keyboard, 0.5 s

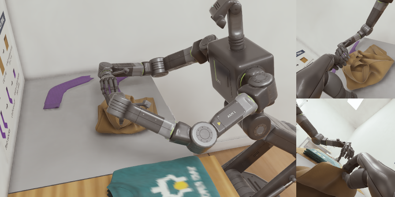R -192 820 1442, 18 62 -77, 14 -79 -60, 0, tips 17 50 120, 23 61 127, 5 58 126, -13 51 122, -27 52 109. L -155 784 1260, -12 90 42, 12 43 -89, 82, tips 15 2 124, 21 -95 125, 4 -96 125, -13 -97 122, -28 -98 105. Base. Camera 1746, -3 50 87, 100 5 0

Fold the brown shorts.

L> f21 w9 i2 e8 j3 x15 thumb 0 -7 0 index 0 6 0 middle 0 7 0 ring 0 8 0 little 0 6 3
